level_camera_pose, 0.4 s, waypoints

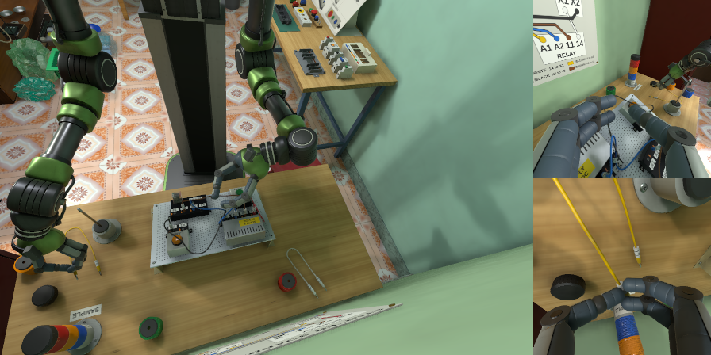R -413 744 122, 31 87 -37, 92 -17 36, 0, tips 0 -6 130, 12 9 132, -12 6 130. L -34 553 260, -60 35 -72, -77 0 64, 16, tips 0 17 146, 12 -16 146, -12 -16 147. Base. Camera 801, 12 86 51, 99 -13 0
R397686280531587463592483536000t500500500i500500500m500500500 L491638315440535428423500564016t500500500i500500500m500500500 B500500500

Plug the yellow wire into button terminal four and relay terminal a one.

R397668281526576441588506547000t500503499i500496499
